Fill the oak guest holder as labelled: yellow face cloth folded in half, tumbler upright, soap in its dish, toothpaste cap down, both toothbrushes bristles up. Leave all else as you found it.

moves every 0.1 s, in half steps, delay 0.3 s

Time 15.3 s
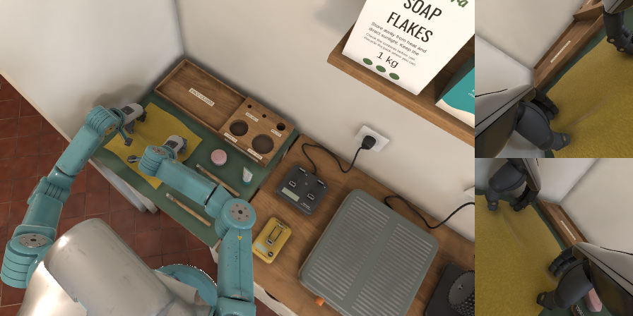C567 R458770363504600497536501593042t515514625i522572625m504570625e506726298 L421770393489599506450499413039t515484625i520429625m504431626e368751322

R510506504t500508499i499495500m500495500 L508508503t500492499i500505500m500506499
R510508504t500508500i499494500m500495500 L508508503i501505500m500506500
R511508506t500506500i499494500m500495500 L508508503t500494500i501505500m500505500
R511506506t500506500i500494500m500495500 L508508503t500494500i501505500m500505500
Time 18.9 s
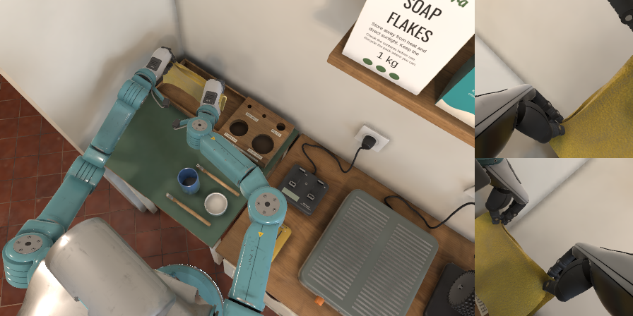C567 R495731404522577559518437575000t516534624i521549625m504547625e525703299 L457731434520575563468566432002t514468625i522451625m504451627e398740335

R521530524e475532502 L519528525
R512520512 L510518513
R506510504 L502510506
hold
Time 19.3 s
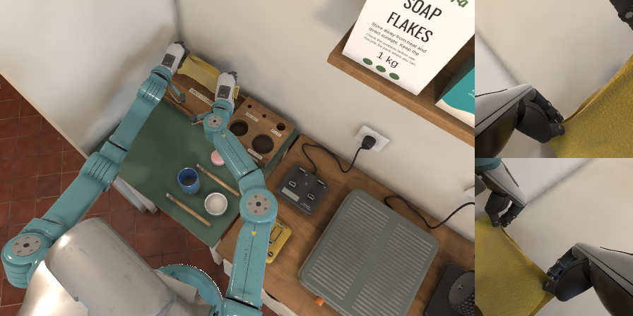C567 R504736416523570568513429569000t516534624i522549625m504547625e520709300 L466736444524567570474574438001t514467625i522451625m504451627e410734335

hold
hold
hold
hold
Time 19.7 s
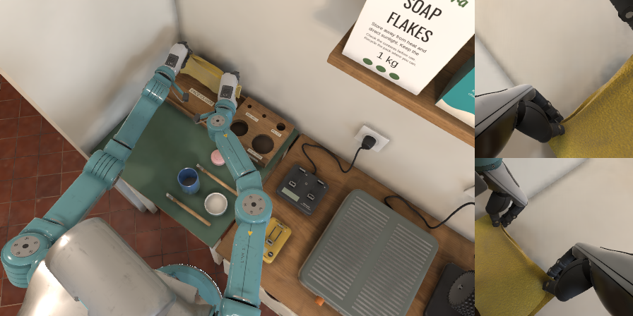C567 R506738417524569568512428569000t516534624i522549625m504547625e517712300 L467738446524567571474574439001t514467625i522451625m504451627e412732336

hold
hold
R500504500 L498502501
R499512503 L497508503503500501500
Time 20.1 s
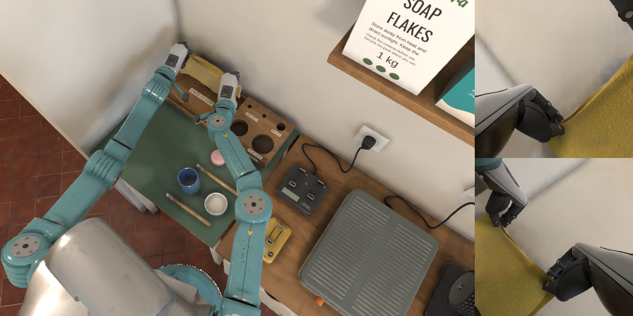C567 R506738417524569568512428569000t516534624i522549625m504547625e517712300 L467738446524567571474574439001t514467625i522451625m504451627e412732336

R497522503 L496520506504498500500
R499538503499500503500 L497536503
R499548498497500503500 L496548500497500503500
R489548485487502505500 L486546486488502507500
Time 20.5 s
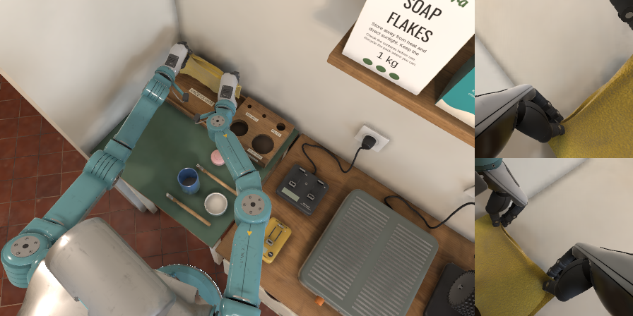C567 R505739418524569568512428569000t516534624i522549625m504547625e516712300 L467739446524566571474575439001t514467625i522451625m504451627e413732335

R479544472480504508500 L477540475481502512500
R473540466477504512500t503534484 L473538466476502516500
R474538463473504513500 L473536461475502517500
R474538463473504513500 L473538461472502516500
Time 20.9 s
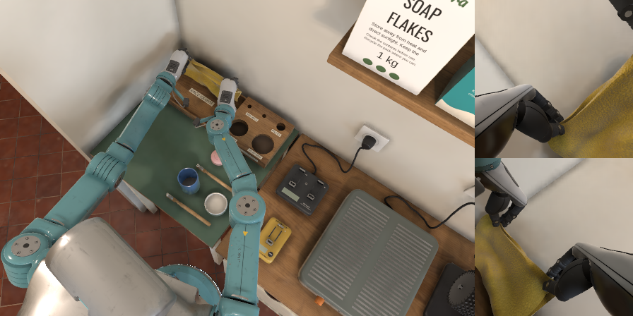C567 R504748417522573565515432571000t516535624i522549625m504547626e514716300 L466747446522569569472572437001t514467625i522451625m504451627e412734334

R472536464473504513500e506496498 L471538462472502516500
R472536464473502513500e503494501 L471536462473502518500
R475532465474502511500 L474536463475502517500
R479528472478502509500 L479528472479502513500
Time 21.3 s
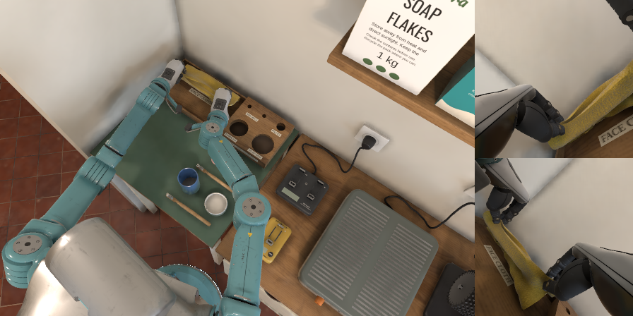C567 R498757408516585550523447582000t516535624i522549625m504547626e517717299 L460756437514582555464556425001t514468625i522451625m504452627e403740334

R485520480485502506500 L483520481484502509500
R491510489493500503500 L491512489492502506500
hold
R502500499498500501500
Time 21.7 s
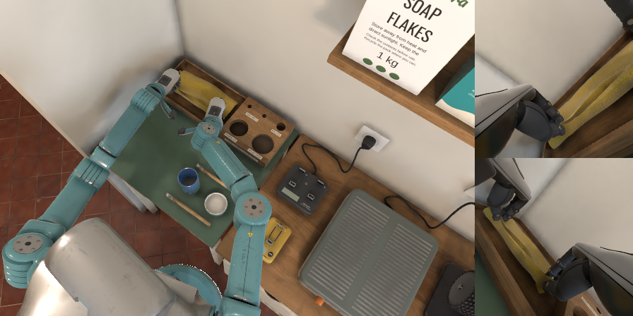C567 R492764401510594533528465589000t516535624i522549625m504547626e517717299 L454763430505591540458538418001t514468625i521452625m504453626e398741334

L500502500498500501500
hold
Rt503533485i496476487m502489493 Lt505462483
Rt501519494i498491496m501502499 Lt503476491i498510495m500501497
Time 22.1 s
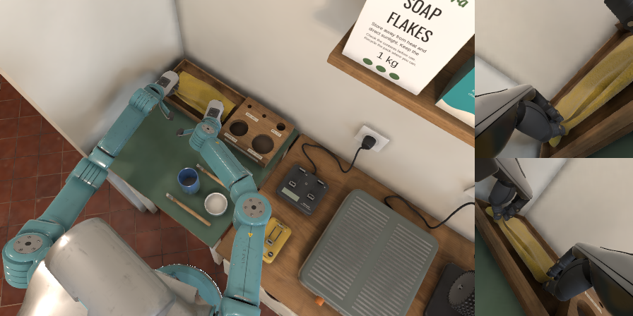C567 R491765399508595530529469591000t516534624i522549625m504547626e517717299 L453765428503593537457535417001t514468625i521452625m504453626e397741334

R500498500t499489502i500523503m500529503 L500500500t502502499i500484502m500483501
R500496500t499467501i501539501m499544500 L497498499t501521500i500466501m500467502
R500496500t499461500i499542499m501539499 L497496499t501527499i501466499m501466499
R499496498t500472498i499527497m501520497 L500496500t500524500i500475498m501478498
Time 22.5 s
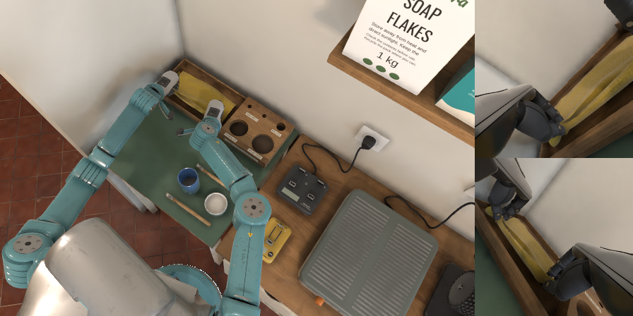C567 R491765399508595530529469591000t516535624i522551626m503550626e516717299 L453765428503593536457534417003t514468625i520450625m504450626e397741334

R499496498t500488498m501509498 L502494499t500510499i500490499m500490498
R494496496t500488498 L498494496t500508500i500498500
R493494494t500486498i500501500m500503500 L498490494t500508500m500499500
R492490492t500485498 L495488493t500508500
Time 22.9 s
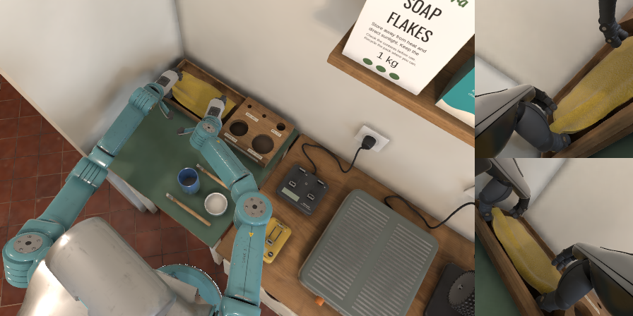C567 R492764399508595530529469591068t516508625i521593626m504591625e517716299 L452764428503593537457534417056t515487624i521415625m504416625e397741334

R490484491t501484498 L495482493t499508499
R487470490t502484498 L494466492t499508499
R486452486t503483498 L495444487t499508499
R483432475498500501500t503485498 L497422477494506500500t500501500
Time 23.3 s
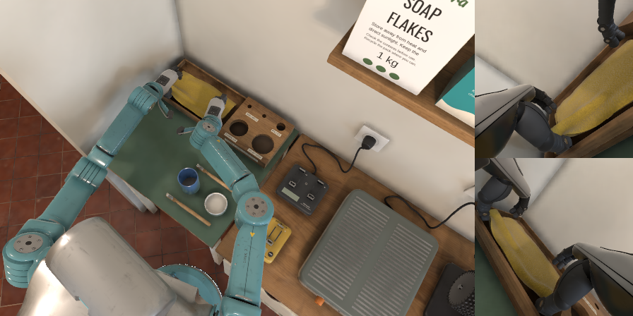C567 R492762399509595530529469590074t514505624i521594625m504595625e518716299 L452762428503593537457534417060t516489625i521415625m504415625e397741334

R485422465496502502500t500503501e528456499 L504414464486512504500t500497501
R479440439491502504500t499508501e533462497 L517426441477522507500t500496501
R472468412486502504500t499509501e537480491 L525442420467532509500t500496500
R469486400484504504500e533490491 L529454414463536509500t500498500
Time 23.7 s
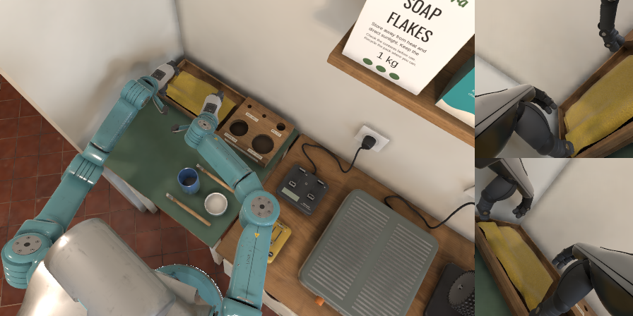C567 R489751395508595530529469591090t516489623i521594625m504595625e521712299 L451749424503594534454531417067t515496624i521415625m504415625e395738336

R468492398483504505500e527494491 L527462419464534508500
R468496398483504505500e517496495 L520474440473526507500
R468496397483504505500e513498495 L512484462483516505500
R468494397483504505500e507500497 L508492482490508502500
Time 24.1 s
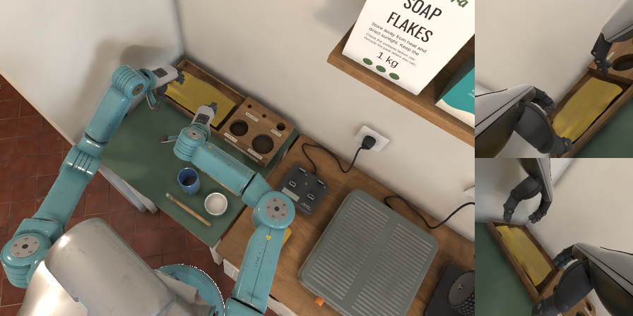C567 R483744376506598521532478592081t515499624i521594625m504595625e529706297 L456737406502599511435510425062t515492624i521415625m504414625e396730340

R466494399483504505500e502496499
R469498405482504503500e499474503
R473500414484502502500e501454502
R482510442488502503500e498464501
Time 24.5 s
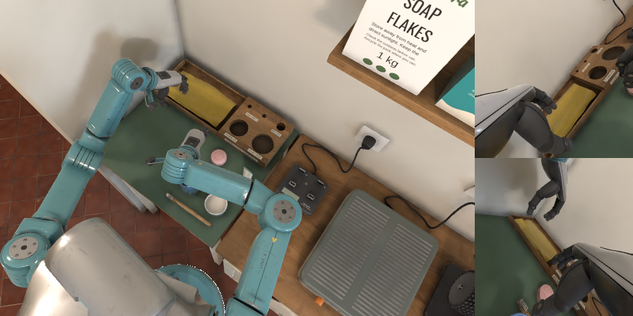C567 R475742351502600509535491593081t515499624i521594625m504595625e533706296 L458734399499600500427499432063t515492624i521415625m504414625e399726341

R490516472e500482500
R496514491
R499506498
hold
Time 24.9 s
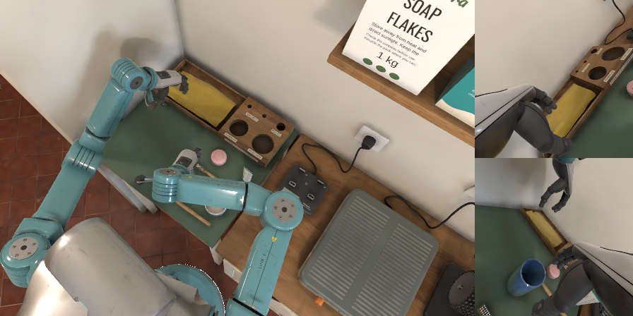C567 R471743338500600501537499593081t515499624i521594625m504595625e533699296 L458734399499600500427499432063t515492624i521415625m504414625e399726341

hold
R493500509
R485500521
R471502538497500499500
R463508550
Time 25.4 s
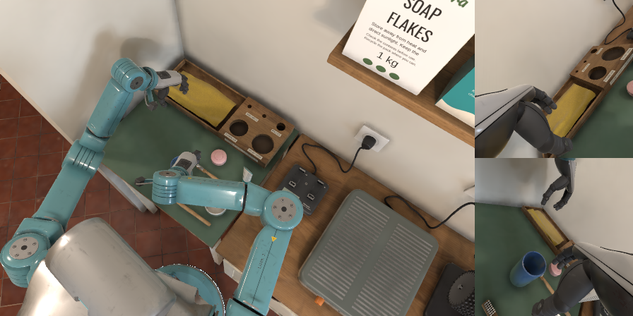C567 R471745337500600501537499593081t515499624i521594625m504595625e533699296 L458734399499600500427499432063t515492624i521415625m504414625e399726341

R471530538
R486548519
R496546506
R499530503
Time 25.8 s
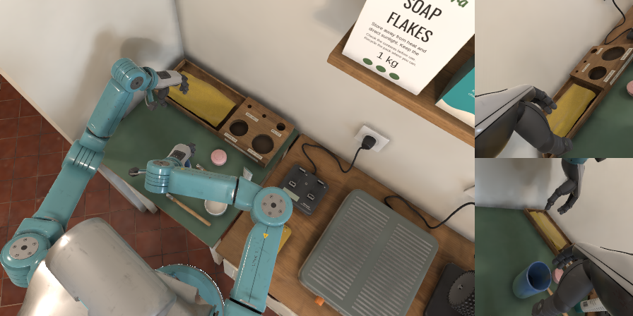C567 R465745345501600499537501593081t515499624i521594625m504595625e525699299 L458734399499600500427499432063t515492624i521415625m504414625e399726341

R498514501
R500504500
hold
hold
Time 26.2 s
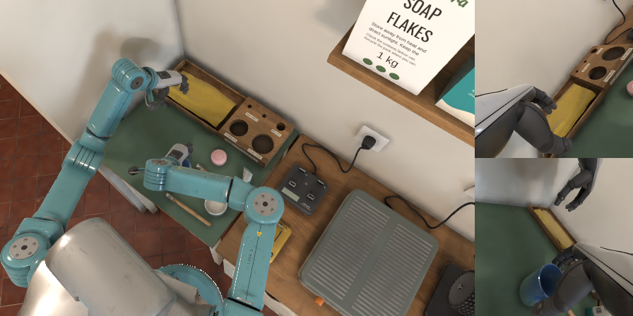C567 R463754348501600499537501593081t515499624i521594625m504595625e523704299 L458734399499600500427499432063t515492624i521415625m504414625e399726341

Rt500505500i500497500m500497500
Rt500507500i500495500m500495500
Rt500507500i500495500m500495500
Rt500507500i500495500m500495500
Rt500506500i500495500m500495500
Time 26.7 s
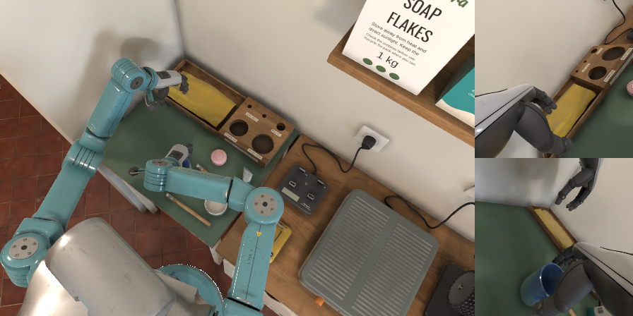C567 R463755348500600499537500593077t515501624i521593625m504593625e523704299 L458734399499600500427499432063t515492624i521415625m504414625e399726341

Rt500506500i500495500m500495500
Rt500501500i500495500m500495500
Ri500495500m500495500
Ri500495500m500495500
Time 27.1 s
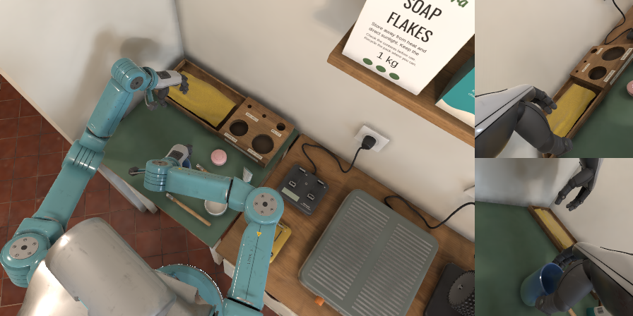C567 R463755348500600499537500593062t515509624i521586625m504586625e523704299 L458734399499600500427499432063t515492624i521415625m504414625e399726341

Rt500502500i500499500m499500500
Rt501516499i500493499m500497499
Rt502530496i499484498m500493498
R500498500t503538492i499477496m501488497
R500488500t502536492e502486499
R503472503t502537492i499475496m501486498
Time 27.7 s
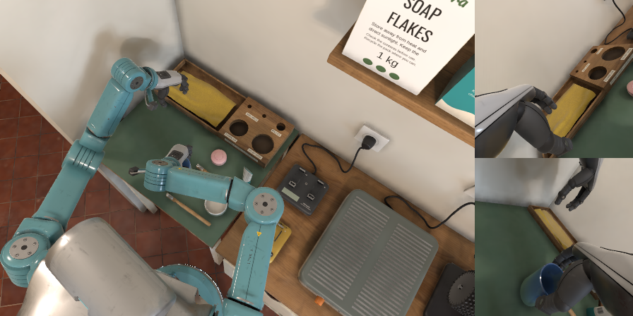C567 R463755348500600499537500593059t515509624i521582625m504583625e523704299 L458734399499600500427499432063t515492624i521415625m504414625e399726341

R517454515
R537442530
R556444546
R567452557
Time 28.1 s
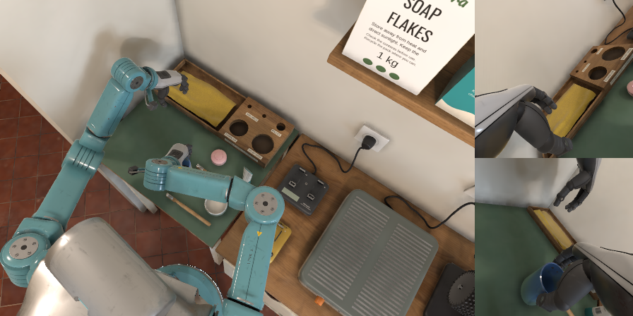C567 R463752348500600499537500593056t515512624i521582625m504582625e523702299 L458734399499600500427499432063t515492624i521415625m504414625e399726341

R575464564e533480486
R579474564e528486488
R580484566e525494487
R581492568e518500490
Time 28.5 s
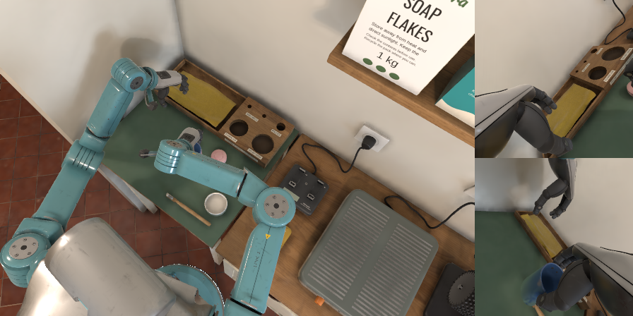C567 R474741357500600499537501593055t515511625i521581625m504582625e529697297 L458734399499600500427499432063t515492624i521415625m504414625e399726341

R582500567e509504496
R580504566e500506500
R574504562502498499500e493506503
R564506555e485506506
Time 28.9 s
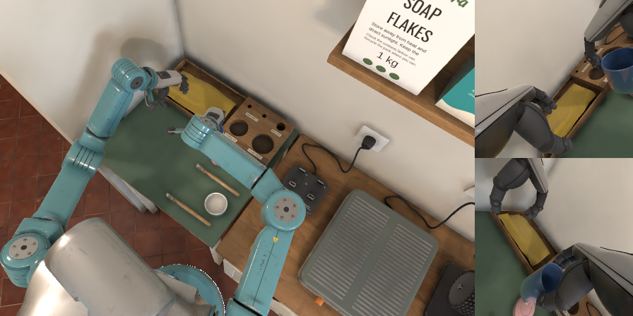C567 R492737371500600499537501593055t515511625i521581625m504582625e533695295 L458734399499600500427499432063t515492624i521415625m504414625e399726341

R543516534
R516524513
R502518504
hold
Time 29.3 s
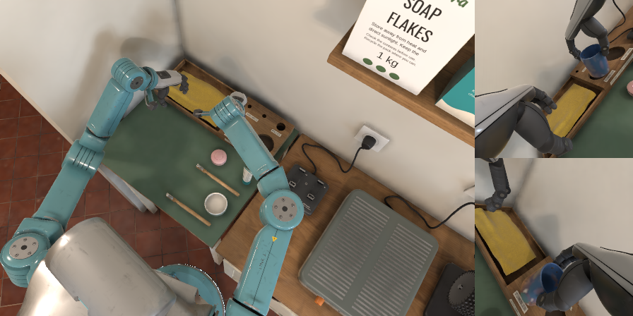C567 R508738384500600499536501593055t515511625i521581625m504582625e532696296 L458734399499600500427499432063t515492624i521415625m504414625e399726341

hold
hold
hold
hold
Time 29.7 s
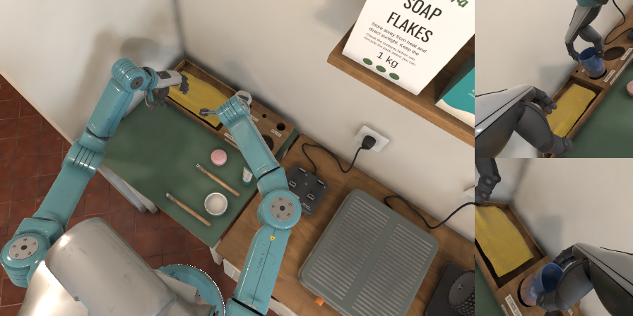C567 R510741386500600500536500593055t515511625i521581625m504582625e531698297 L458734399499600500427499432063t515492624i521415625m504414625e399726341

R499502498
R497506499498500501500
R498510501
R498510501
R500510500
R500510500
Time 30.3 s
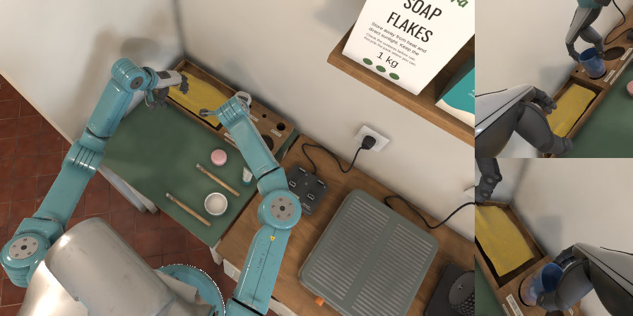C567 R510742386500600499536501593055t515511625i521581625m504582625e531698297 L458734399499600500427499432063t515492624i521415625m504414625e399726341

R500510500
R500508500
R500508500
R500508500
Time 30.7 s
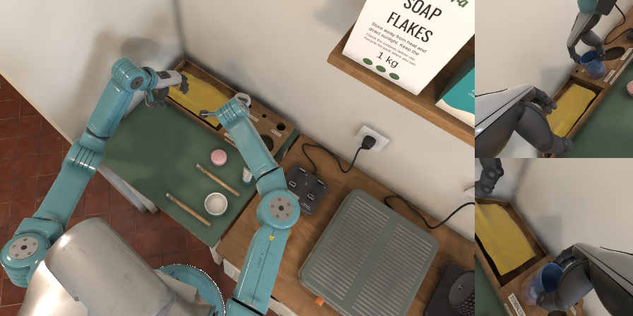C567 R510744386500600499536501593055t515511625i521581625m504582625e531700297 L458734399499600500427499432063t515492624i521415625m504414625e399726341

R500508500
R500508500
R500510500
R500508500
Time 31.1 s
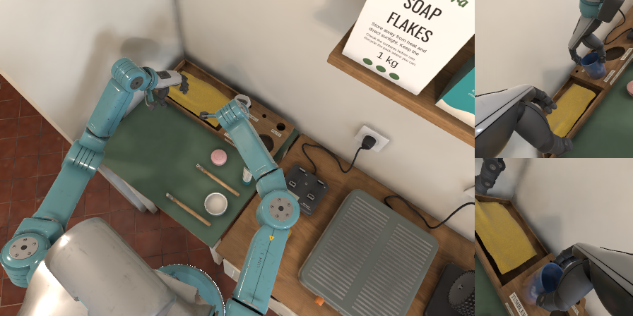C567 R510746386500600499536501593055t515511625i521581625m504582625e531701297 L458734399499600500427499432063t515492624i521415625m504414625e399726341

R500504500
hold
hold
R500504500t501520498i500488499m500493499
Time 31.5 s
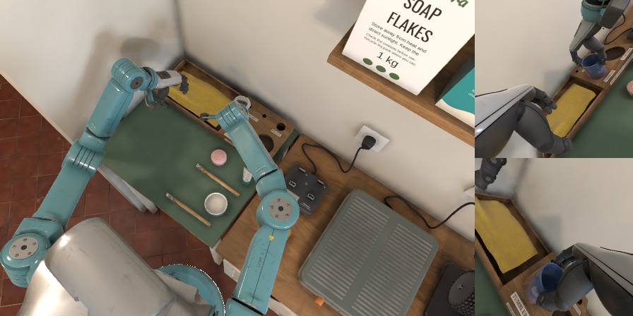C567 R510748386500600499536501593055t515511625i521581625m504582625e531702297 L458734399499600500427499432063t515492624i521415625m504414625e399726341

Rt501500500i500499500m500499500
Rt500499500i500501500m500501500
Rt500499500i500502500m500502500
Rt500499500i500502500m500502500
Rt500498500i500503500m500503500
Rt500492500i500508500m500508500
Rt500492500i500509500m500509500
Rt500494500i500506500m500506500
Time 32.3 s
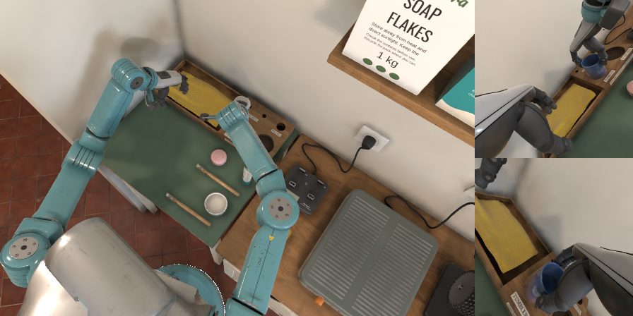C567 R510749386500600499536501593061t515508625i521584626m504584625e531702297 L458734399499600500427499432063t515492624i521415625m504414625e399726341

Rt500499500
R500492500
R500478500
R496462486500498500500
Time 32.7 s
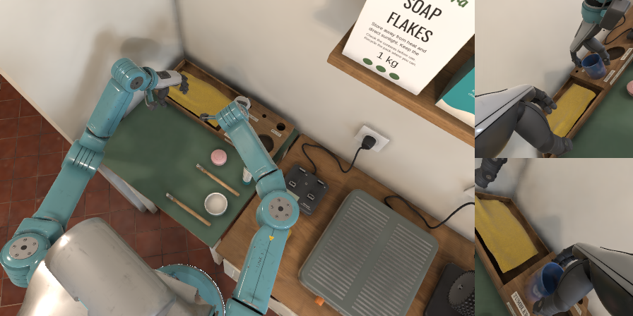C567 R510749386500600499536501593077t515501625i521593626m504592626e531702297 L458734399499600500427499432063t515492624i521415625m504414625e399726341

R491450463500494500500
R485450437500488500500e557470472
R477460414500482500500
R473472399498480501500
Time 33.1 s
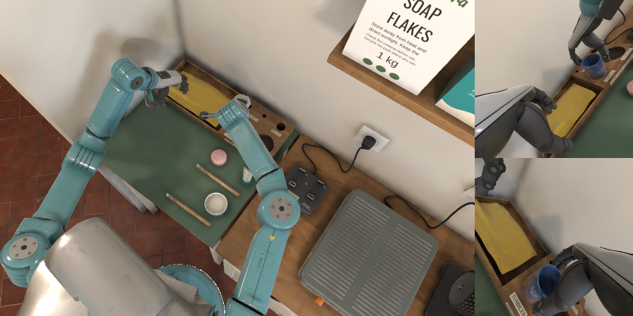C567 R510744385500600499535501594077t515501625i521593626m504593626e532700296 L458734399499600500427499432063t515492624i521415625m504414625e399726341

R473484394498480501500
R470492393498478501500
R470502393498478501500e548498458
R471518395498478501500e542504461
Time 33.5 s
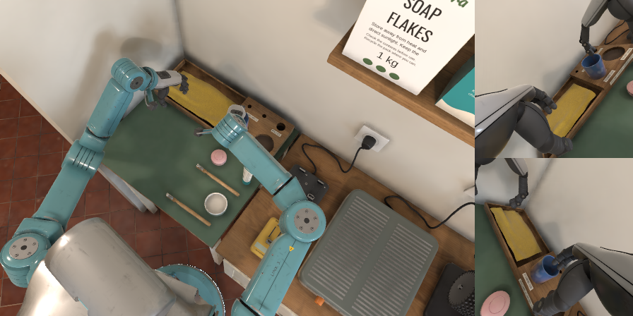C567 R505736368501600500524500597076t515501625i521593626m504593626e546696288 L458734399499600500427499432063t515492624i521415625m504414625e399726341

R474538401498478501500e537516463
R475556409498478501500
R477570419498478501500
R480578426498480501500
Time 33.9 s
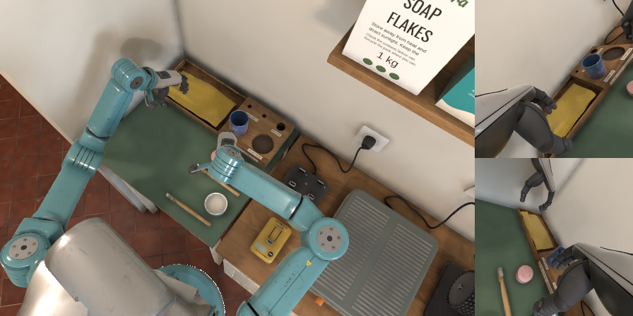C567 R499736346501600501508499600076t515501625i521593626m504593626e557696279 L458734399499600500427499432063t515492624i521415625m504414625e399726341

R482578436498480501500
R486566452498486501500
R493548473498492501500
R498528490
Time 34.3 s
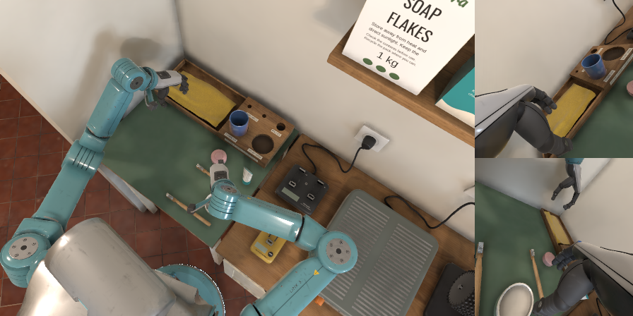C567 R494750327501600501492499600076t515501625i521593626m504593626e563704272 L458734399499600500427499432063t515492624i521415625m504414625e399726341

hold
hold
hold
R498508501t500493500i500506500m501507500
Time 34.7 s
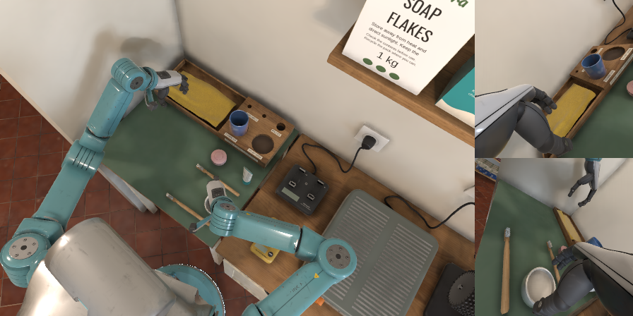C567 R492761320500600500485500599076t515501625i521593626m504593626e564711269 L458734399499600500427499432063t515492624i521415625m504414625e399726341

R497514499i500507500
R499518498e498504501
R499516498
R500516500
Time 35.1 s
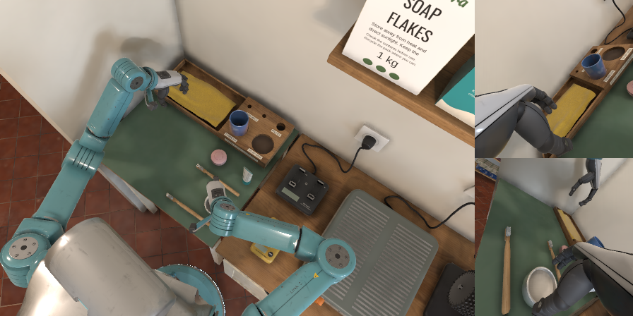C567 R491762321500600500485500599084t515498625i521596626m504596626e564712269 L458734399499600500427499432063t515492624i521415625m504414625e399726341

R498516501
R498514501
R499514498
hold
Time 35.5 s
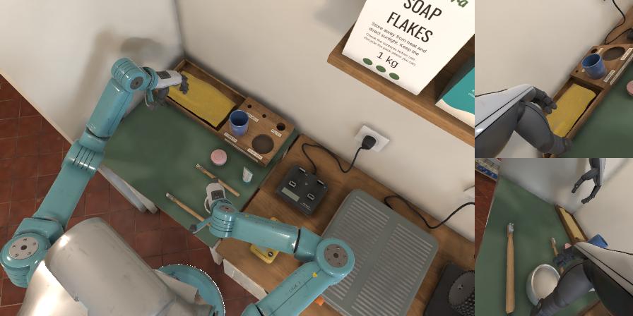C567 R491766320500600500485500599090t515494625i521600626m505599626e564713269 L458734399499600500427499432063t515492624i521415625m504414625e399726341

hold
hold
Rt500504500i500496500m500496500
hold
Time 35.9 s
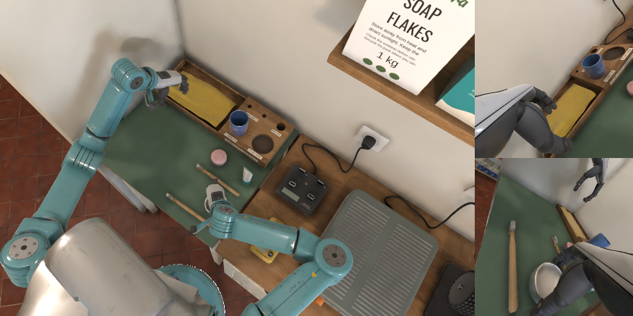C567 R491768320500600500485500599090t515494625i521600626m505599626e563715269 L458734399499600500427499432063t515492624i521415625m504414625e399726341

Rt500504500i500496500m500496500
Rt500503500i500496500m500495500
Rt500503500i500496500
Rt500503500i500496500m500495500
Rt500503500i500496500m500495500
Rt500503500i500496500m500495500
Rt500503500i500496500m500495500
Rt500503500i500496500m500495500
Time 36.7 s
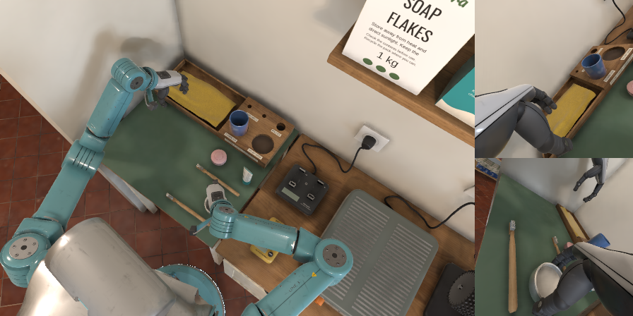C567 R491768320500600500485500599075t515501625i521591626m505591626e563715269 L458734399499600500427499432063t515492624i521415625m504414625e399726341

Rt500498500i500496500m499500500
Rt500505500m500498499
Rt501520500i499489500m500494499
Rt502534496i499481498m500489498
R500494500t502537495i499478498m500488498
R501480502t502536494i499477497m500486498
R505456507i499476497
R510428513t501536494
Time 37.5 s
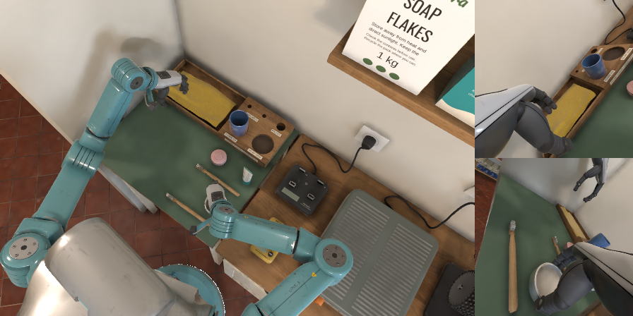C567 R491768320500600500485500599065t516506625i521586626m504586625e563715269 L458734399499600500427499432063t515492624i521415625m504414625e399726341

R516410522e507440501
R521402530e506434500
R530404540
R538410549
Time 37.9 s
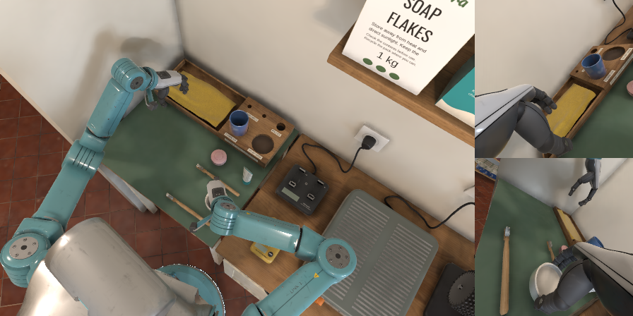C567 R492759322500600500485500599064t516506625i521586626m503586625e564710269 L458734399499600500427499432063t515492624i521415625m504414625e399726341

R547426561
R554448573
R561470583
R564488586e493496509
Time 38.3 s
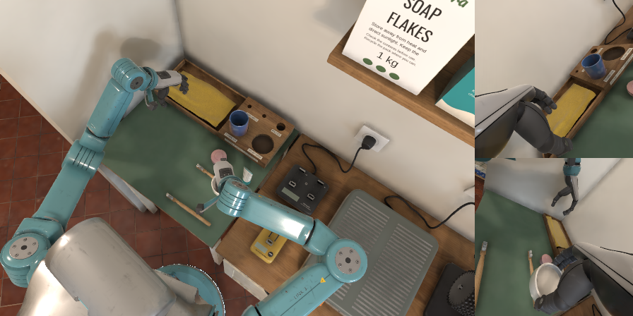C567 R499738330500600500485500599064t515506625i521585626m503586625e565698268 L458734399499600500427499432063t515492624i521415625m504414625e399726341

R566504585
R566516585
R559536579
R553558571
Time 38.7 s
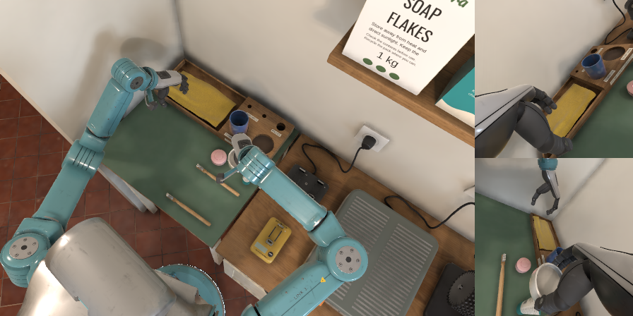C567 R511731347500600499485501599064t515506625i521585626m503586625e564695270 L458734399499600500427499432063t515492624i521415625m504414625e399726341

R544574559
R535582548
R524572531
R511554515e493520505
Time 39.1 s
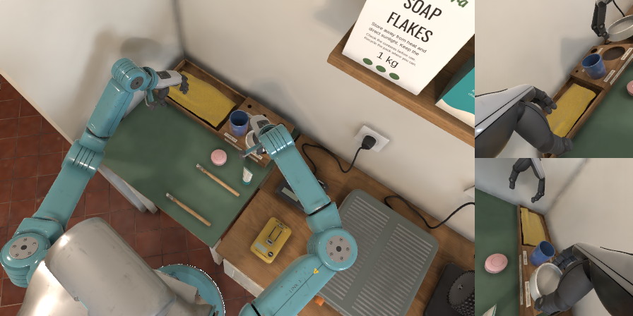C567 R526740366500600499485501599064t515506625i521585626m503586625e559702277 L458734399499600500427499432063t515492624i521415625m504414625e399726341

R502532504
hold
hold
hold
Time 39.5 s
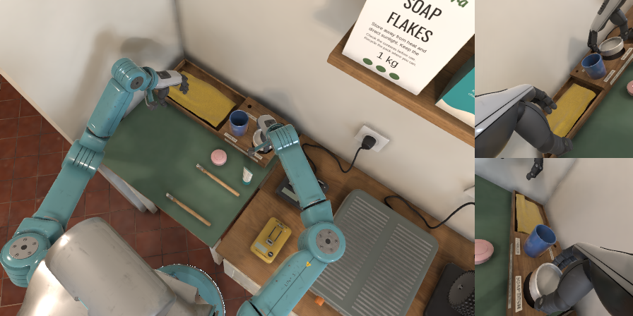C567 R530754371500600499485500599064t515506625i521585626m503586625e557707279 L458734399499600500427499432063t515492624i521415625m504414625e399726341

R499502498
R499506498502498499500
R498510496
R497510497
